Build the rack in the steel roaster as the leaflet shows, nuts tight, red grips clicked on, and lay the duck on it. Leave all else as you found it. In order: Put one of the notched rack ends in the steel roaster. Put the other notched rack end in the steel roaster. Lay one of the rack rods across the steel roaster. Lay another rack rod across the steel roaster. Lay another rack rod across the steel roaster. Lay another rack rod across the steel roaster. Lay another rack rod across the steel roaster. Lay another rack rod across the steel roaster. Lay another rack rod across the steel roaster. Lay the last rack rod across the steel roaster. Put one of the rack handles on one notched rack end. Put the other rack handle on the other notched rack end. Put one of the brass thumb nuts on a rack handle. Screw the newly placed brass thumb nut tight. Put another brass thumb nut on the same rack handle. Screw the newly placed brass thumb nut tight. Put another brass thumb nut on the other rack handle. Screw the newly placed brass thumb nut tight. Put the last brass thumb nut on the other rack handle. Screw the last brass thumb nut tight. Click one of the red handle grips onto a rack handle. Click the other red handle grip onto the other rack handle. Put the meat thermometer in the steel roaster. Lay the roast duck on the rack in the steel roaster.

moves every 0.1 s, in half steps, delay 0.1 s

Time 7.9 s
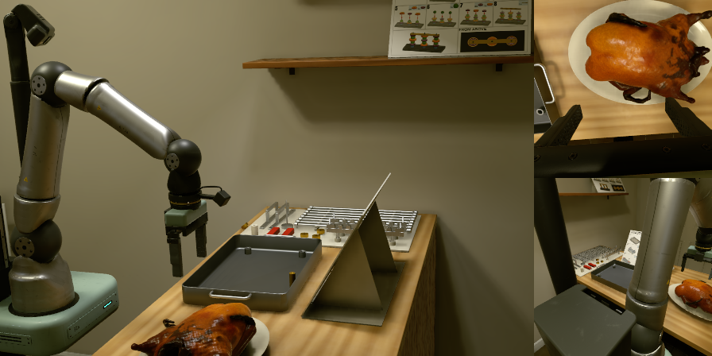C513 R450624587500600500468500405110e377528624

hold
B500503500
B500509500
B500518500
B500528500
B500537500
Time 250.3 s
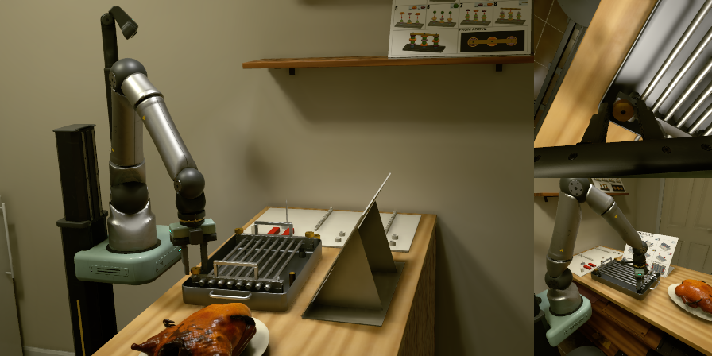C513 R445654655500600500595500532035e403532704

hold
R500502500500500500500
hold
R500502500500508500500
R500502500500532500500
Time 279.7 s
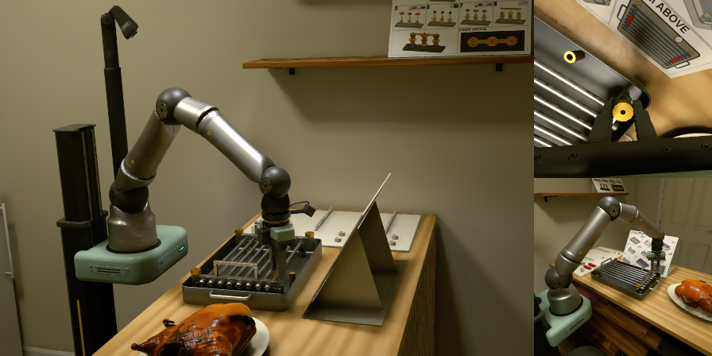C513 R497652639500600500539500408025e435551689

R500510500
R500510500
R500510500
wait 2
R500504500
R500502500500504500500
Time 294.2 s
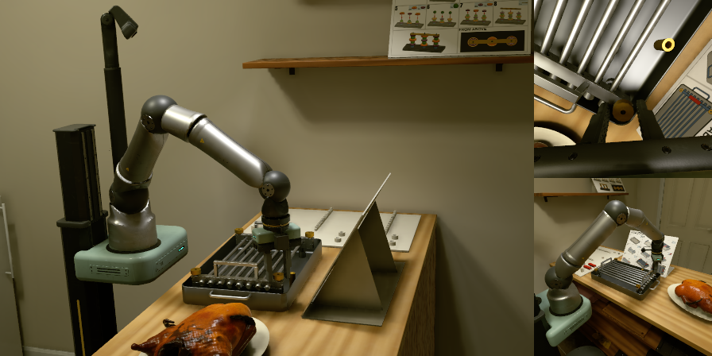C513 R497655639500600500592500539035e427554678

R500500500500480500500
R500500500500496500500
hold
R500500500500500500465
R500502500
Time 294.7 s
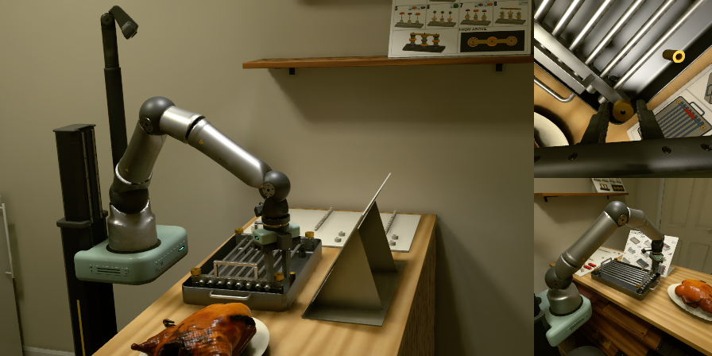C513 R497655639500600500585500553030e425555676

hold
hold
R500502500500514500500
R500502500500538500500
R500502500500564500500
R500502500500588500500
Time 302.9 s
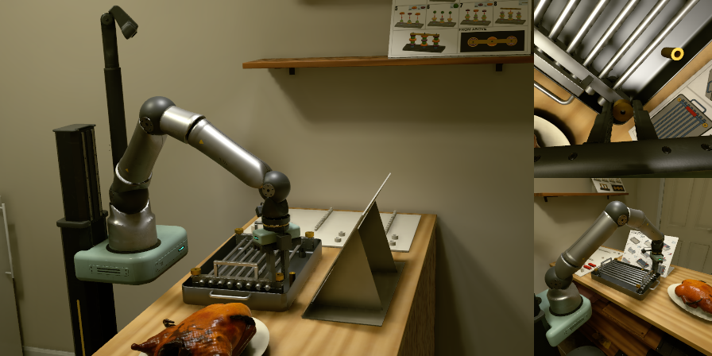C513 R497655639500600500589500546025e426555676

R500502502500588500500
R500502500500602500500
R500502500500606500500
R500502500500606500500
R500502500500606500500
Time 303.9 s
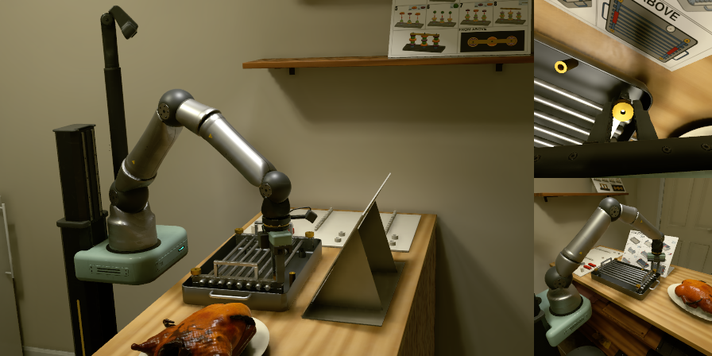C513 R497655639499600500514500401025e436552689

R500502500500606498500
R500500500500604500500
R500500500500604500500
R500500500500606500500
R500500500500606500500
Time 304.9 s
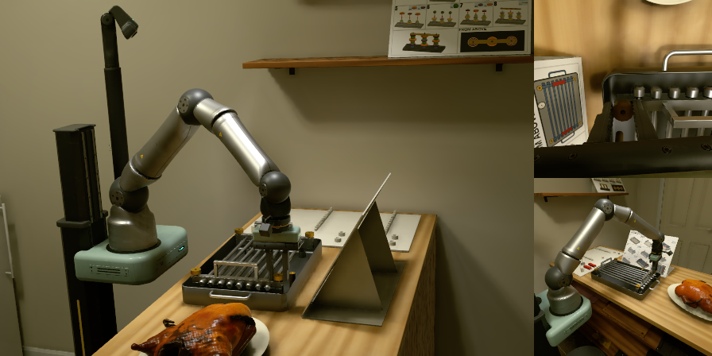C513 R497655639500600500405500532025e447553701

R500500500500606500500
R500500500500604500500
R500500500500604500500
R500500500500606500500
R500500500500606500500
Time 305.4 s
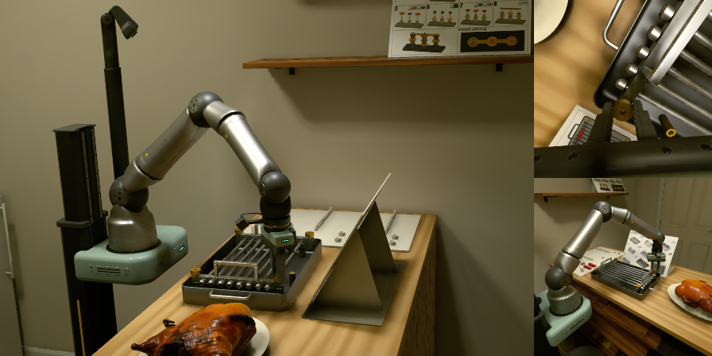C513 R497655639500600501477499597025e454556707

R500500500498594500500
R500500500498574500500
R500500500500548500500
R500500500500522500500
hold
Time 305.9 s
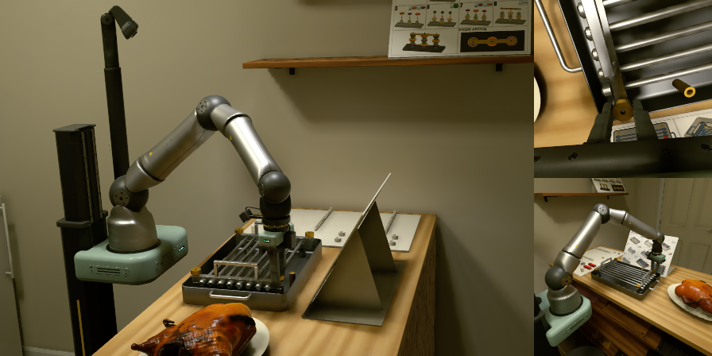C513 R497655639500600500543500590025e458559712

hold
R500500500500498500510
hold
hold
hold
R500500500500496500500
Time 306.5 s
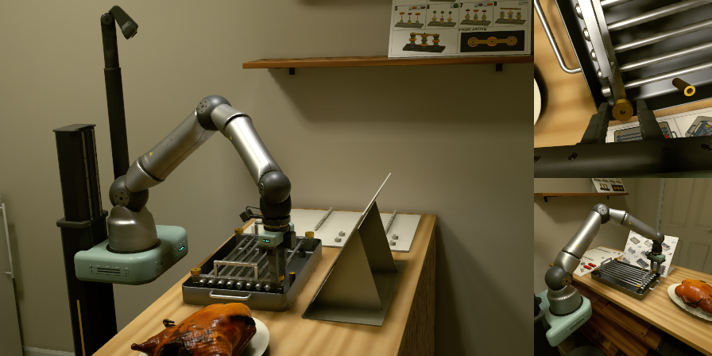C513 R497655639500600500545500589035e458559712

R500500500500476500500
R500500500500450500500
R500500500500424500500
R500500500500404500500
R500500500500396500500
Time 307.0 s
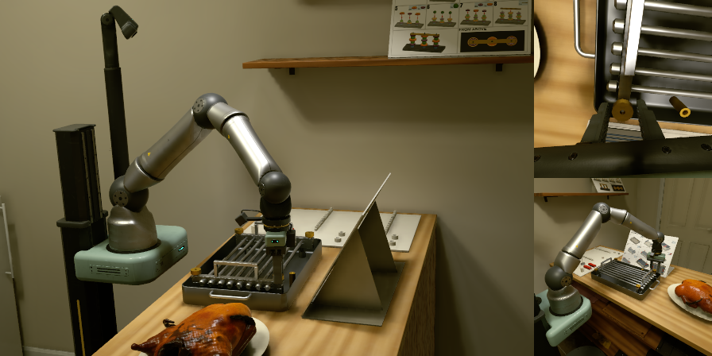C513 R497655639500600500500500600035e456558710

R500500500500396500500
R500498500500396500500
R500500500500394500500
R500500500500394500500
R500500500500394500500
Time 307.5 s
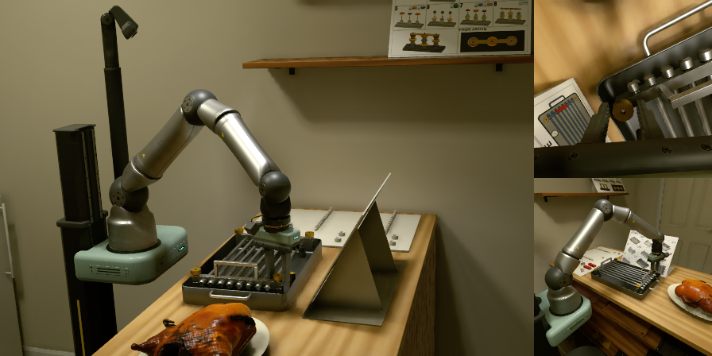C513 R497655639500600500415500553035e450554703

R500500500500396500500
R500500500500396500500
R500500500500394500500
R500500500500394500500
R500500500500396502500
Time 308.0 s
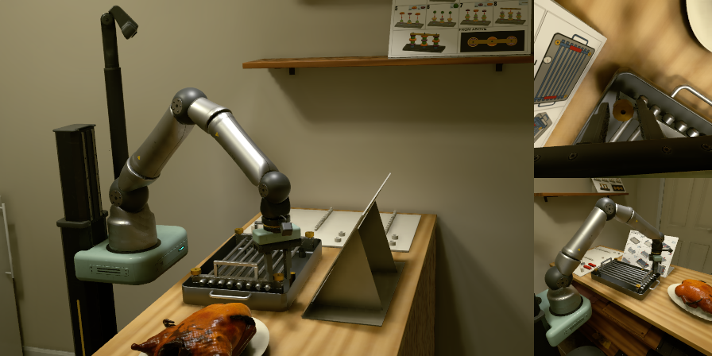C513 R497655639500600500411500455035e444552697

R500500500500396502500
R500500500500396500500
R498500500500394500500
R500500500500394500500
R502500500500396500500
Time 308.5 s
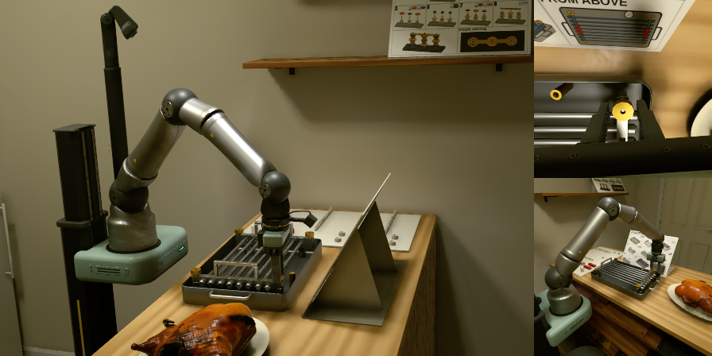C513 R497655639500600500481500402035e438552691

R500500500500396500500
R500500500500394500500
R500500500500394500500
R500500500500396500500
R500500500500396500500
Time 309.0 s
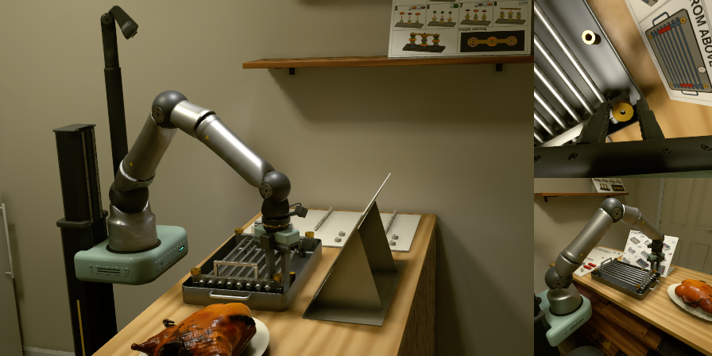C513 R497655639500600500580500440035e432552685

R500500500500394500500
R500500500500394500500
R500502500500398500500
R500502500500416500500
R500500500500438500500
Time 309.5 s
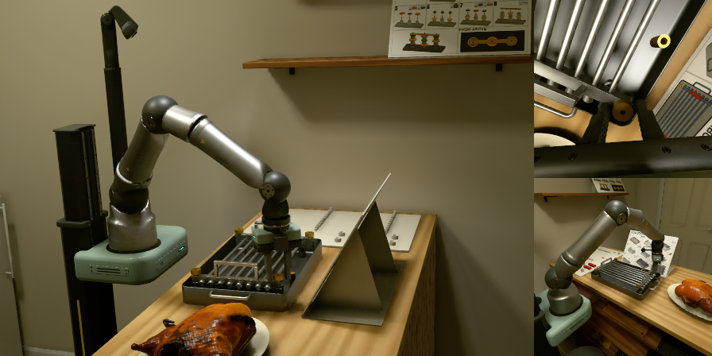C513 R497655639500600500594500533035e427555678

R500500500500466500500
R500500500
hold
R498500500500500500465
hold
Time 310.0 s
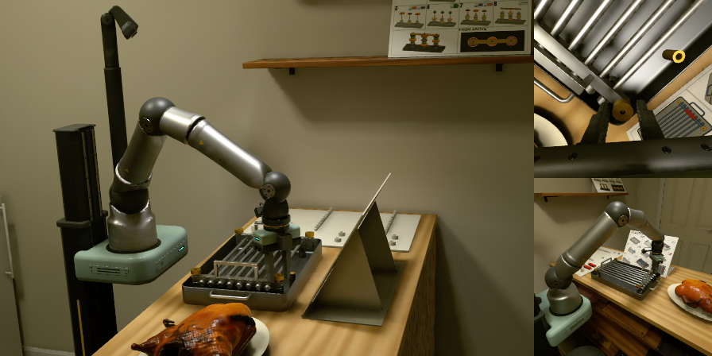C513 R497655639500600500585500553033e425555676

R500502500
hold
R500502500500504500500
R500502500500524500500
R500502500500550500500
R500502500500576500500
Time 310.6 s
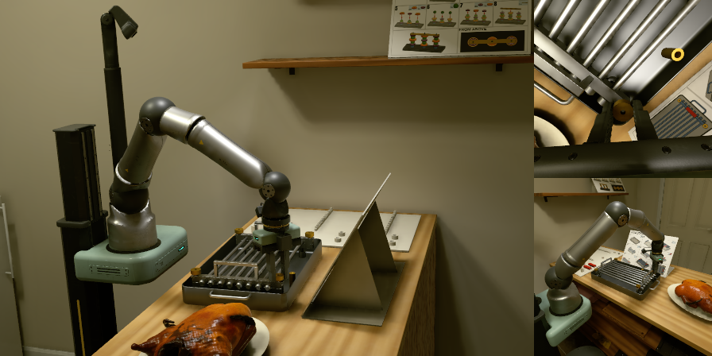C513 R497655639500600500589500546025e426555676

R500502500500594500500
R500502500500602500500
R500502500500602500500
R500502500500602500500
R500502500500602500500
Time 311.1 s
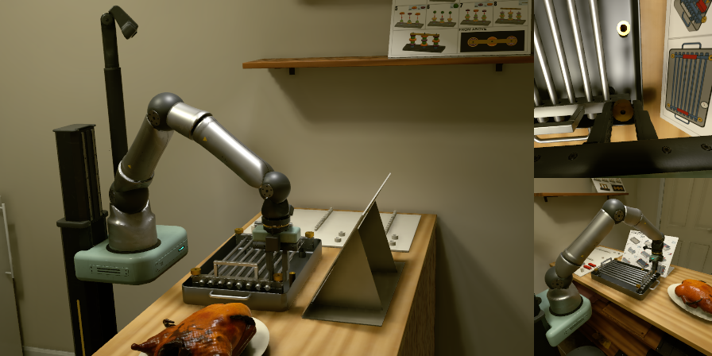C513 R497655639500600500593500462025e431553682

R500502500500602500500
R500502500500602500500
R500502500500602500500
R500502500500602500500
R500500500500602500500
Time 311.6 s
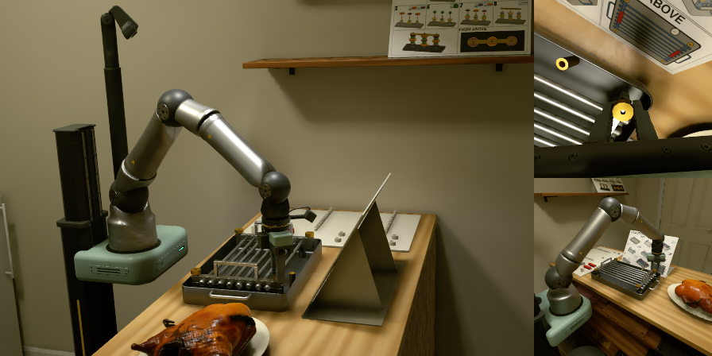C513 R497655639500600500520500402025e436552689

R500500500500602500500
R500500500500602500500
R500500500500602500500
R500500500500602500500
R500500500500602500500
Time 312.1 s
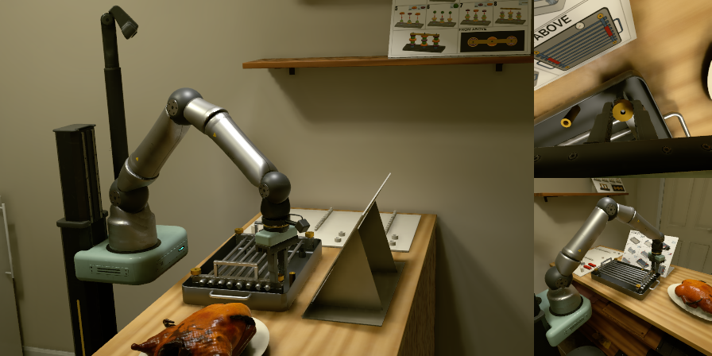C513 R497655639500600500436500423025e442552695

R500500500500602500500
R500500500500602500500
R500500500500602500500
R500500500500602500500
R500500500500602500500
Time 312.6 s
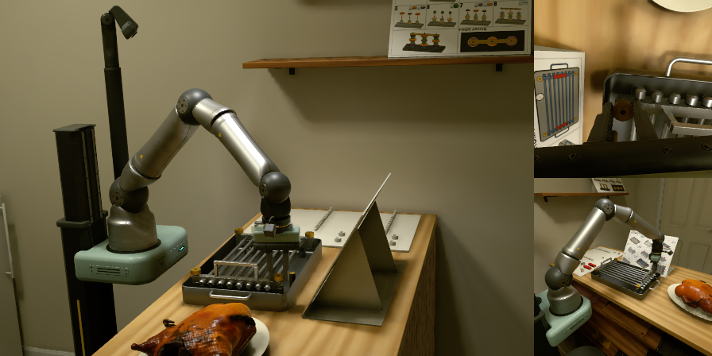C513 R497655639500600500402500520025e447553701

R500500500500600500500
R500500500500586500500
R500500500500564500500
R500500500500536500500
hold
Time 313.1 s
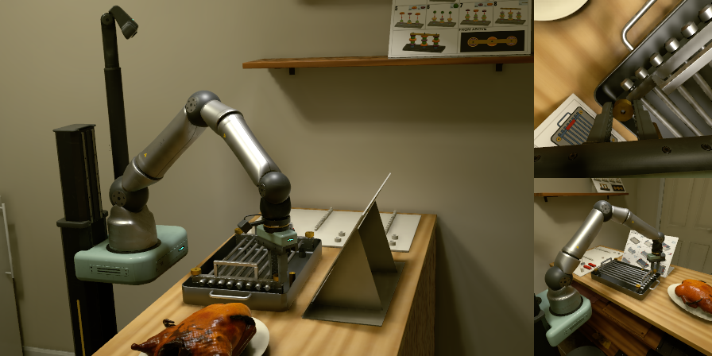C513 R497655639500600500448500586026e452555706

hold
R500500500500514500500
R500500500500530500500
R500500500500544500500
R500500500500556500500
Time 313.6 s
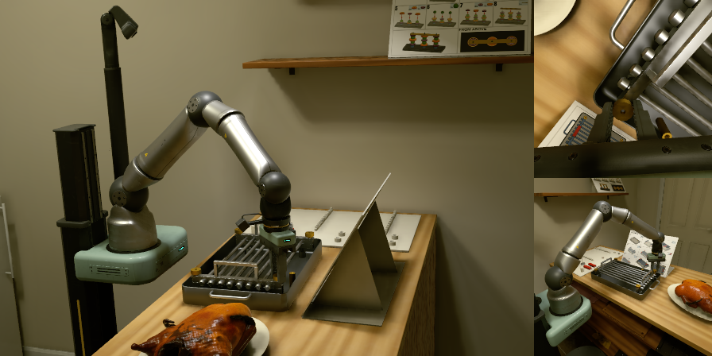C513 R497655639500600500461500592026e453556706

R500500500500562500500
R500500500500560500500
R500500502500548500500
R500500502500534500500
R500500502500520500500
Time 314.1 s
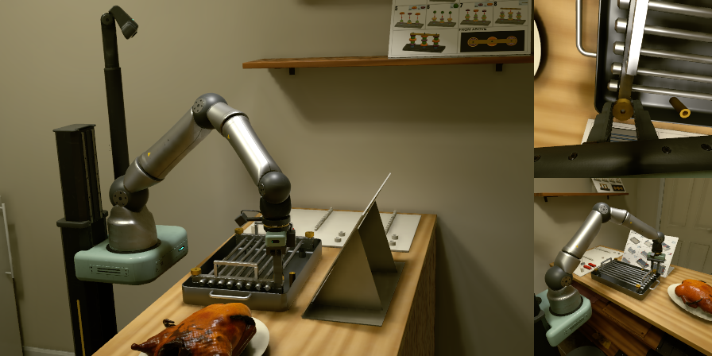C513 R497655639500600500511500599026e456558710

hold
hold
R500500500500504500512
hold
hold
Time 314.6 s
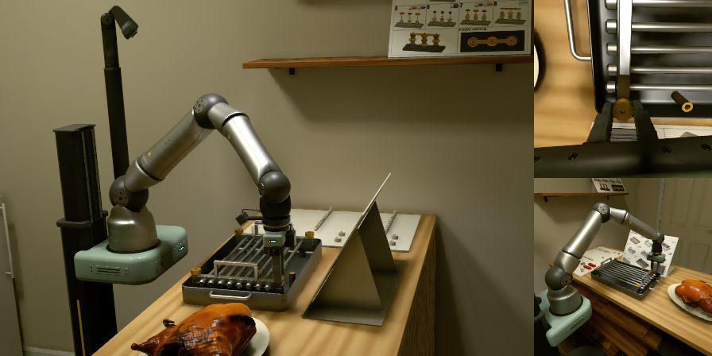C513 R497655639500600500520500598034e457558710

hold
R500496500
R500472502
R500450512500498500500
R502454549500490500500
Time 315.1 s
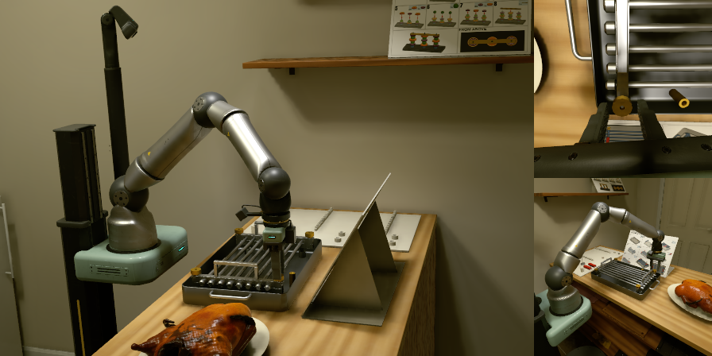C513 R497653639500600500521500598038e456557711

R507468586502482500500
R508476603500480500500
R507482606500480500500
R509484607500478502500
R509486607502478502500
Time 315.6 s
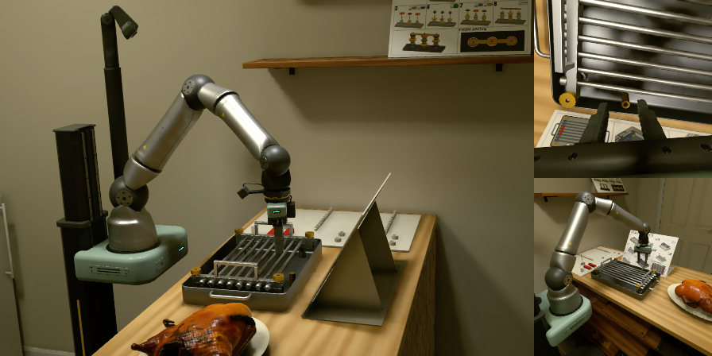C513 R499643664501600500504500600038e448546725

R509484607502480500500
R507484606500480500500
R507486608500478500500
R509488609500478500500
R509490609502478500500
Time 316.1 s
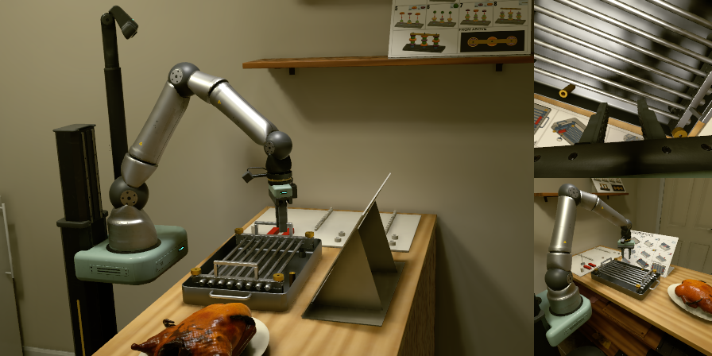C513 R501639694500600500483500599038e437538738

R509494609502476500500
R509496607500474500500
R507500606500470502500
R509506607500462500500
R509512609500454500500
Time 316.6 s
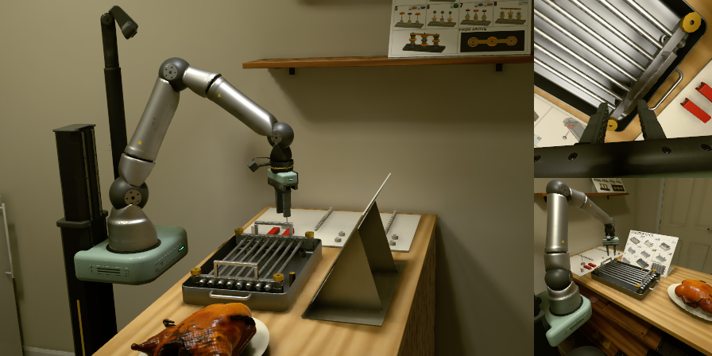C513 R504638724500600500457500590038e429534747

R507518606502450500500
R508526605502448500500
R510532603500448500500
R508534603500446500500
R507538596500444500500
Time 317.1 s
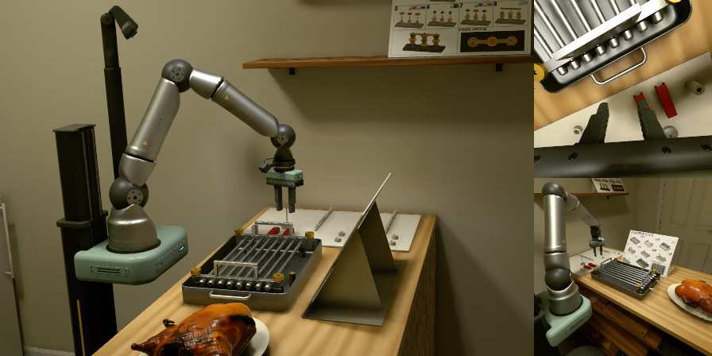C513 R506645754500600500420500559038e430536754

R507542586502448500500
R505546558502468500500
R502544527
R499528508
hold
